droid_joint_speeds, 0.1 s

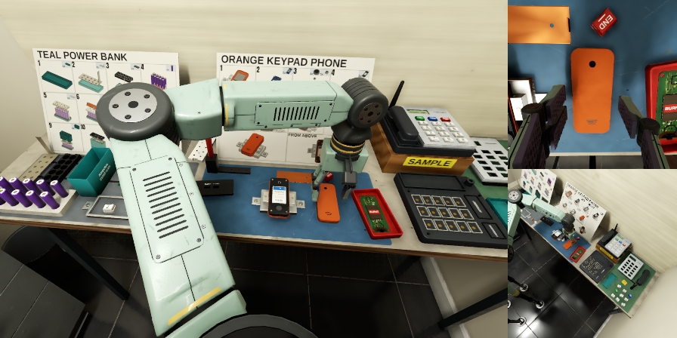R joints -38 106 87 114 74 85 106, 640 -158 847, 0 0 -100, -3 -100 0, 60. Torso joints 589. Base. Head 4 45. Camera 237 5 1321, 70 5 -71, 6 -100 0

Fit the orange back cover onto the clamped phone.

[0.00, -0.06, 0.08, 0.06, 0.09, -0.06, 0.04, 0.50, 0.000, 0.000, 0.000, 0.00, 0.00, 0.00]
